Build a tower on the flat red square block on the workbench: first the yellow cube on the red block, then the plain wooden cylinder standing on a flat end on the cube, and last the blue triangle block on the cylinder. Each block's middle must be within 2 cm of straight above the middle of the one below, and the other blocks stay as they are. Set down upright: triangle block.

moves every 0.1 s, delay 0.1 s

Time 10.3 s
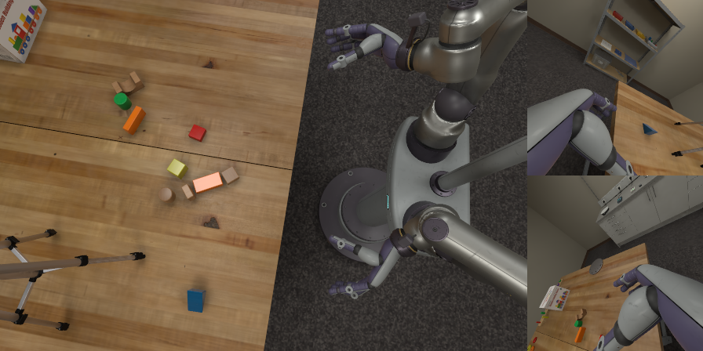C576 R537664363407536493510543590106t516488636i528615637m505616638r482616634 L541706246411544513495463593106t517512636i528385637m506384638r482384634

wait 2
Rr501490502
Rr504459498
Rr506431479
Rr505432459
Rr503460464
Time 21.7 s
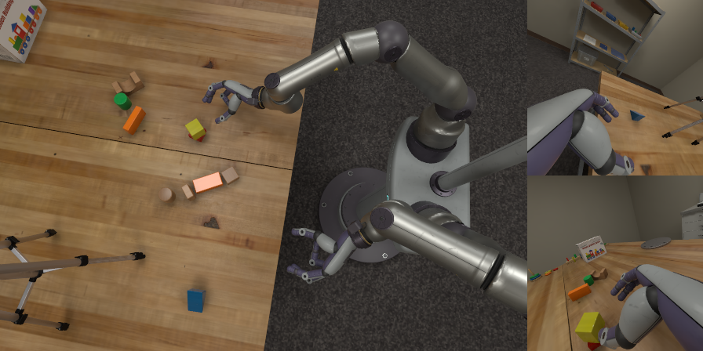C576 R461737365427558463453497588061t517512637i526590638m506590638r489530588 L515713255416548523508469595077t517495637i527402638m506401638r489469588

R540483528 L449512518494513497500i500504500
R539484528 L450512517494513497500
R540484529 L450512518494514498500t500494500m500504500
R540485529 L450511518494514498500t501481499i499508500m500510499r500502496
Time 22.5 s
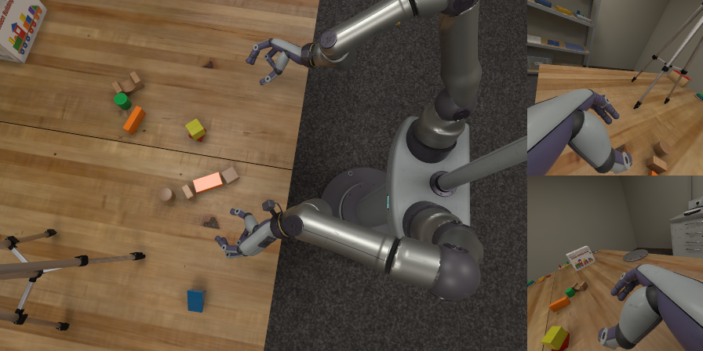C576 R496722389427558463453498588061t517512637i526590638m505590638r489530588 L472724272435561544543483588067t517489637i526406638m505406638r489469588

R540484528 L449512518495512498500t500501500
R537485526500500500500 L449512518495511499500
R534486524 L449514519496511499500
R527489519 L452515519496509499500
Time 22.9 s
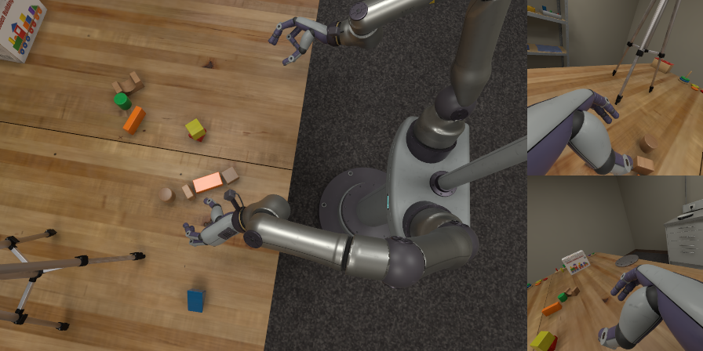C576 R513715401427558463454497589061t517512637i526590638m506590638r489530588 L450731280446567550558487580069t517492637i526406638m505406638r489469588

R518494513 L460516517497507500500
R508497507 L470516514499504500500
L481512510500502501500
L491506506
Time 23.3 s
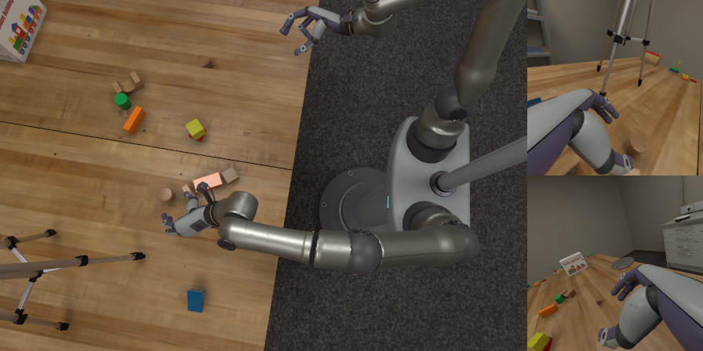C576 R519713405427558463453497588061t517512637i526590638m506590638r489530588 L435738287451570552565489575069t517492637i526406638m505406638r489469588

hold
hold
R500500500
L498501502i500499500
L491507509500499500500t500494500i500502500m500503500r500500499
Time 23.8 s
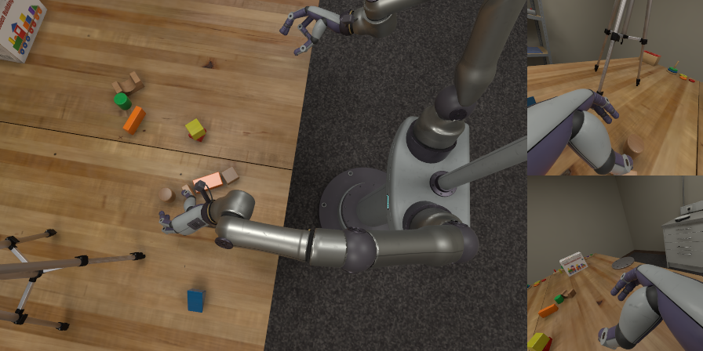C576 R519713406427558463453497588061t517512637i526590638m505590638r489530588 L433739288451570553565489575069t517492637i526406638m506406638r489469588

L484514515t500498500m500502500r500500501
L480519518500498500500t500493500i500503500m500504500r500500499
L480521517t500501500i500499500m500501500
L485522515501499501500t500499500i500501500m500501500r500500501
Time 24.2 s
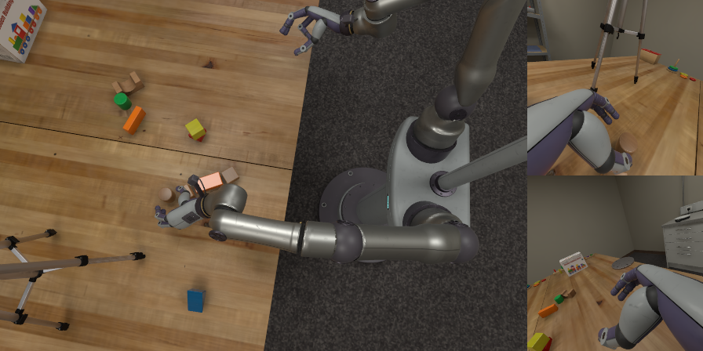C576 R519713405427558463453497588061t517512637i526590638m505590638r489530588 L427744293450570552564489576064t517488637i526408638m505408638r489469588

L489520510501499501500t500492499i500505499m500505499r500501499
L492516506t500497500i500503500m500503500r500500501
L495512503t500497500i500505500m500504500
L498505501t500491499i500506500m500505499r500500499
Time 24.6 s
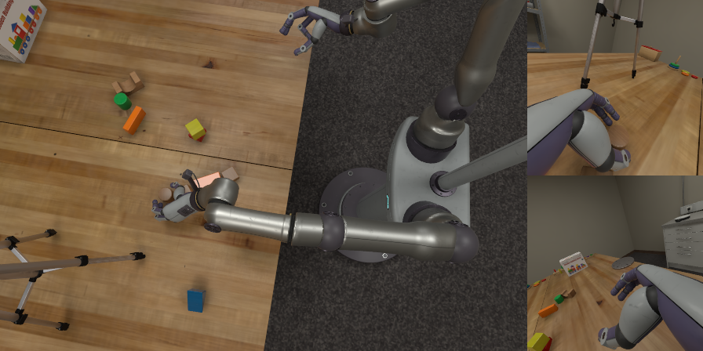C576 R519713405427558463453497588061t517512637i526590638m506590638r489530588 L422753298450569552563489577054t517482637i526411638m506412637r489470587

Lt500501500i500501500m500500501r500500499
L500500500t500502500i500501500m500500501r500500501
Li500499500
Lt500501500i500501500m500501500
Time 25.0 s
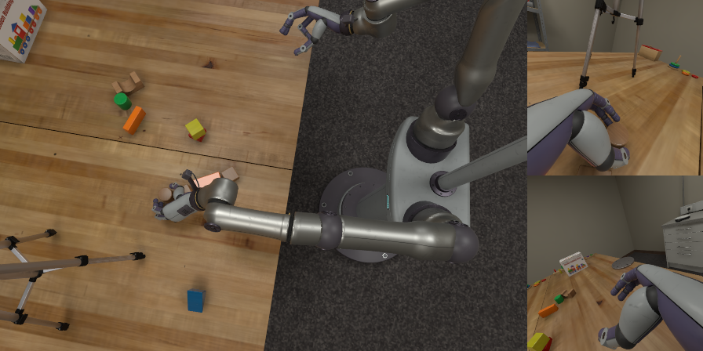C576 R519713405427558463453497588061t517512637i526590638m505590638r489530588 L422754299449569552563489577051t517481637i526414638m505414638r489470587

L499502500t500499500i500501500
L499504500t500496500i500504500m500505499
L500503500t500491500i499509500m500510500
Lt500499500i500501500m500501500
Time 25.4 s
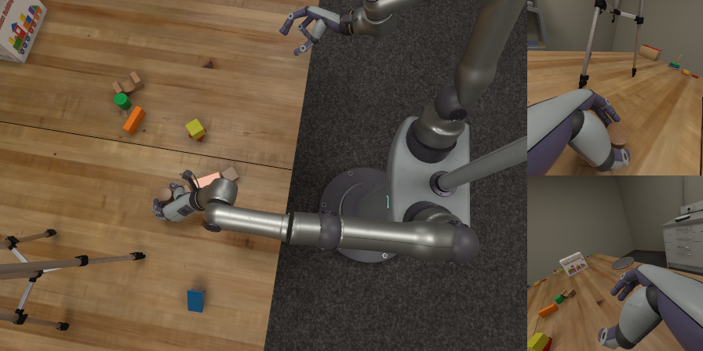C576 R519713405427558463453497588061t517512637i526590638m506590638r489530588 L421755299449569552563489577047t517481637i525417638m506417638r489470589

Lt500495499i500502499m500502499r500500498
Lt500489498i500503499m500505498r500502495
Lt501485497i499507499m500508498
L500497500m500508498r500501495
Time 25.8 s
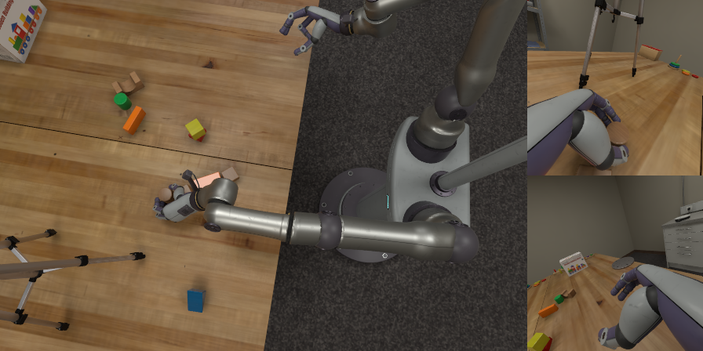C576 R519713405427558463453497588061t517512637i526590638m506590638r489530588 L422755299449569552563489577040t517476636i525421637m506419638r489471585

L501487501t501486497i499507499m500510497r500501495
L502478507r500501495
L507474520500502500500r500501495
L512475532500505500500r500501495
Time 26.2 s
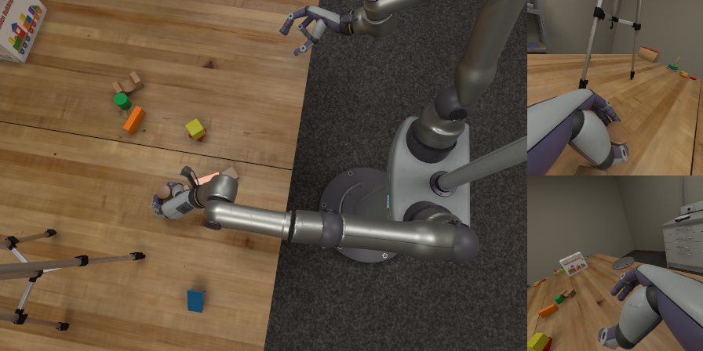C576 R519713405427558463453497588061t517512637i526590638m505590638r489530588 L422749301449569552563489576039t517476636i525421638m506420638r489472579

L515478539500507500500r500501495
L516482543500508500500r500500495
L516485544500509500500
L516486543500509500500t500486498r500499497
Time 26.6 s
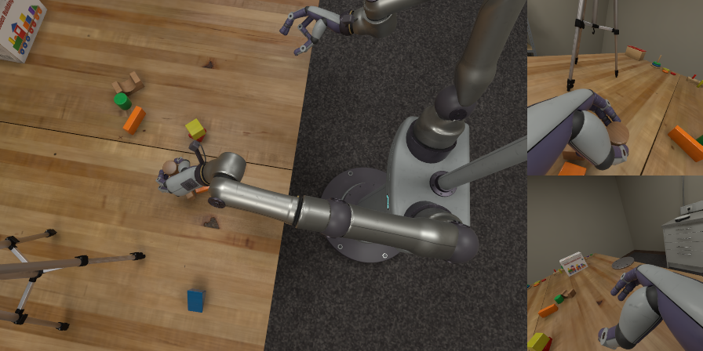C576 R519713405427558463453497588061t517512637i526590638m506590638r489530588 L429740319455569557571489569039t517476636i525421638m505420638r489473573

L516488544500510500500
L517488545500510500500
L515491542500508500500
L514493539501507500500
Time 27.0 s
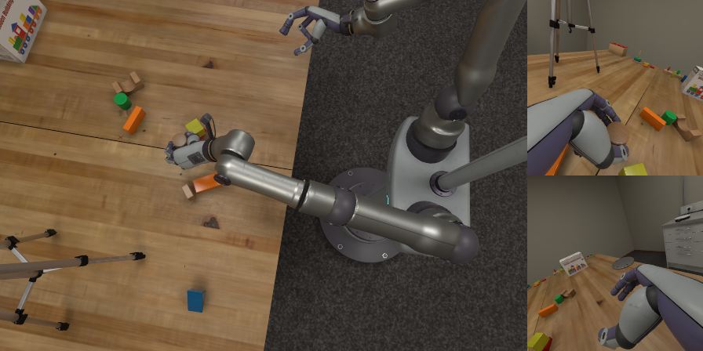C576 R519713405427558463453497588061t517512637i526590638m506590638r489530588 L437734338463569563580489559039t517476637i525422638m506420638r489472571

L513498534501505499500
L510502526500503500500
L505507516
L503509507
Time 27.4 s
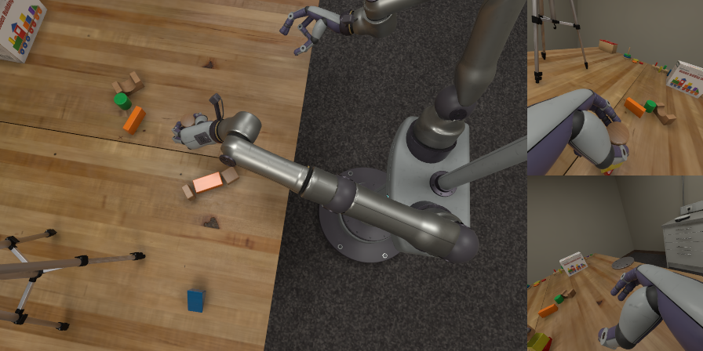C576 R519713405427558463453497588061t517512637i526590638m505590638r489530588 L442734351468569565584489553039t517476637i525422638m506420638r489472571

L501506502
hold
L500501500
hold
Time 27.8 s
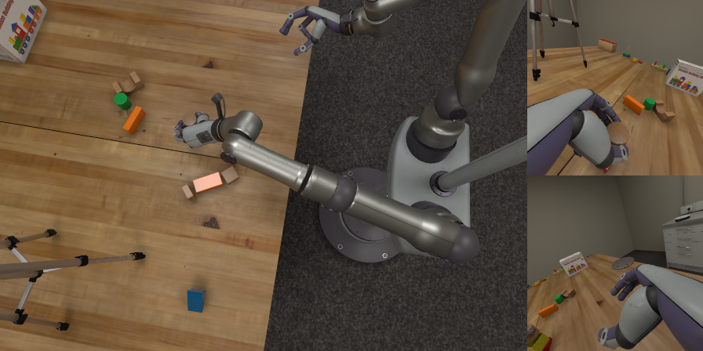C576 R519713405427558463453497588061t517512637i526590638m506590638r489530588 L442736352468569565584489553039t517476637i525422638m506420638r489472571

hold
L501502499
L502504498
L502504498
L500504500
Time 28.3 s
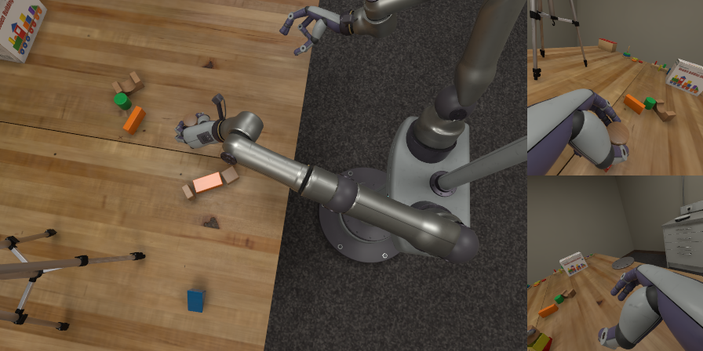C576 R519713405427558463453497588061t517512637i526590638m505590638r489530588 L443737352468569565584489553039t517476637i525422638m506420638r489472571

L500504500
L500504500t499490498i500504499m500506498
Lt500497500i500501500m500502500
Lt500501500i500499500m500499500
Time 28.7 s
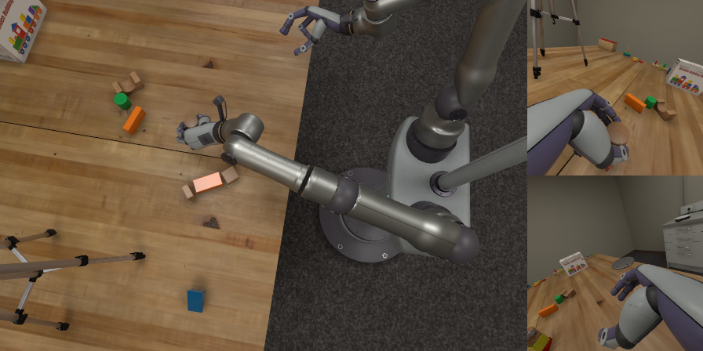C576 R519713405427558463453497588061t517512637i526590638m506590638r489530588 L443738352467569565584489553039t517476637i525422638m505420638r489472571

Lt500501500i500498500m500498500
L500502500t500501500i500498500m500498500
Lt500502500i500497500m500497500
Lt500507500i501494500m500494500r500500504
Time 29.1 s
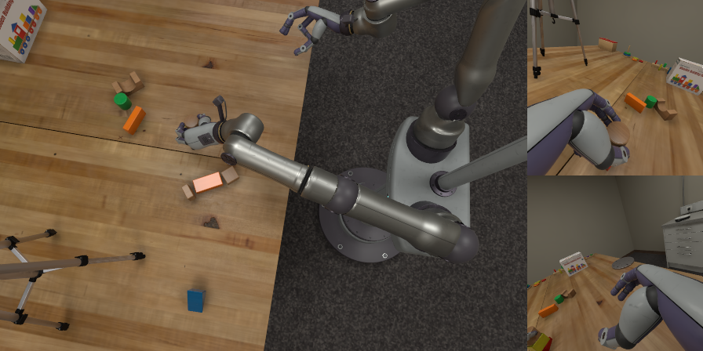C576 R519713405427558463453497588061t517512637i526590638m506590638r489530588 L443739352468569565584489553043t517478637i525420638m506418638r489472571

Lt500508500i501492500m500493500r500499510
Li501493500r500499512
Lr500498510
Lr500498507
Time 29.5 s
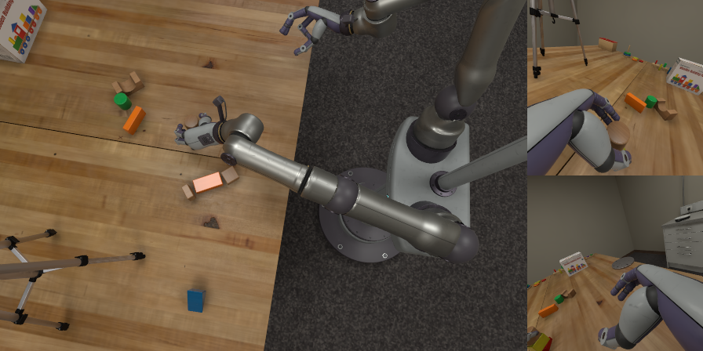C576 R519713405427558463453497588061t517512637i526590638m506590638r489530588 L443739352468569565584489553058t517486637i526412638m505411638r489471580

Lr500499505
Lr500499503
hold
hold
L503488492499501500500t500503500i500497500m500497500
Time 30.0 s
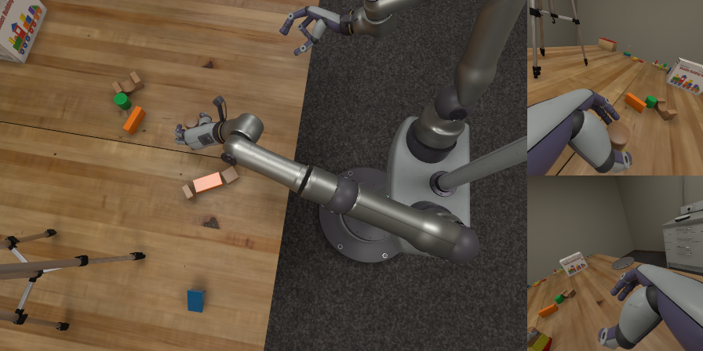C576 R519713405427558463453497588061t517512637i526590638m505590638r489530588 L443739352468569565584489553060t517487637i526410638m505410638r489469588

L506478483497501500500t500505500i500495500m500495500
L504480470492503502500
L500492462486505503500
L498497458483505503500
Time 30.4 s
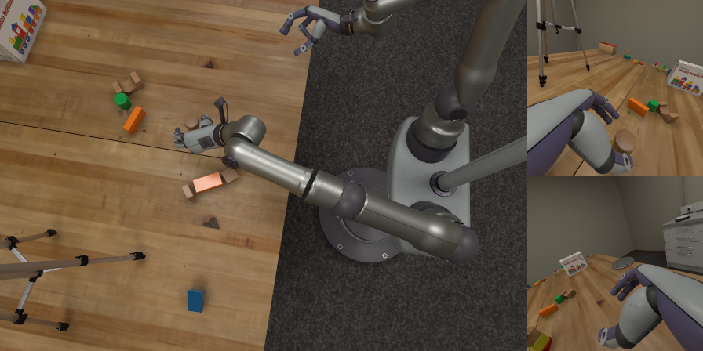C576 R519713406427558463453497588061t517512637i526590638m505590638r489530588 L444733345468572562585493552068t517491637i526406638m506406638r489469588

L497501460482506503500
L497503461481506502500
L497504461481505502500
L497504463482506502500
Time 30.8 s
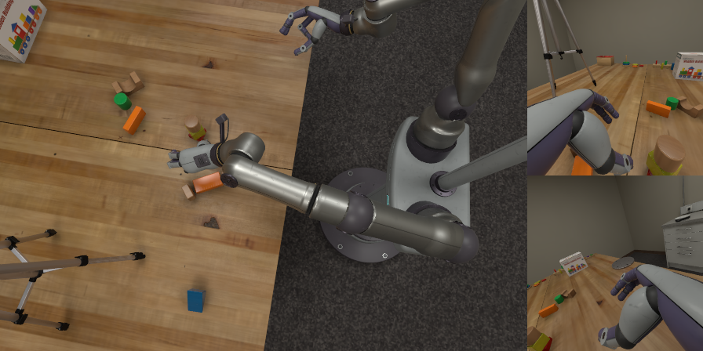C576 R519713405427558463453497588061t517512637i526590638m505590638r489530588 L443733326469585543589510544070t517491637i526406638m506405638r489469588

L497503461482506501500
L499503461482505501500
L500503461482505501500
L500503461482506500500
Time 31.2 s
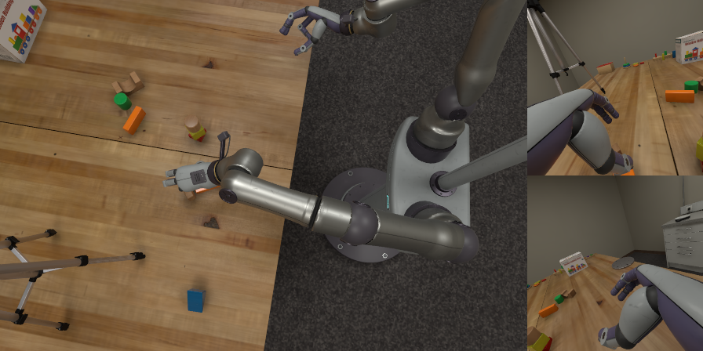C576 R519713406427558463453497588061t517512637i526590638m505590638r489530588 L442735308470593522592523531070t517491637i526406638m506405638r489469588

L501502461482506499500
L502502461482505499500
L502501461482505499500
L503501460482506498500
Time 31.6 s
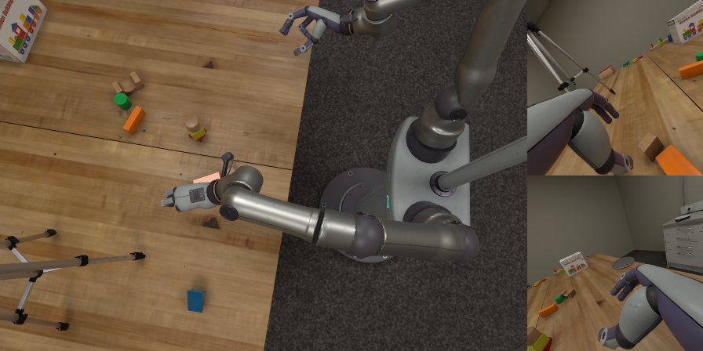C576 R519713405427558463453497588061t517512637i526590638m505590638r489530588 L443736290471596499595529516070t517491637i526406638m505405638r489469588

L504500461482506498500
L505500461482506498500
L505499461482505498500
L505499462482505497500
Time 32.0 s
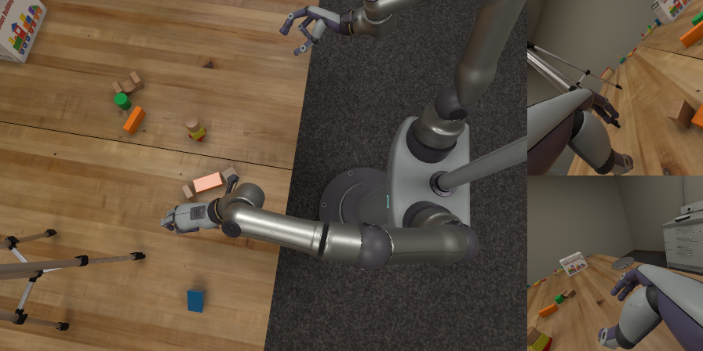C576 R519713405427558463453497588061t517512637i526590638m506590638r489530588 L444736272472593475596528499070t517491637i526406638m505405638r489469588

L506499462482505496500
L507500461483505496500
L507500462483505496500
L507502462483505496500
